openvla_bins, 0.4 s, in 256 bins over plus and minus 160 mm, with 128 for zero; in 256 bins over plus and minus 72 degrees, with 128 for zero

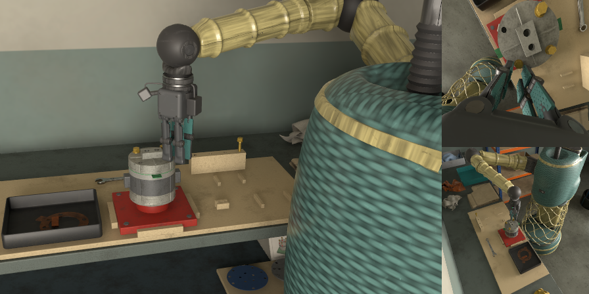R -94 10 1163, -4 92 38, 41 -33 85, 19. Base. Camera 642, 3 -92 -38

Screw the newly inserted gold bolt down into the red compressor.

129 124 138 130 70 104 16 128 128 128
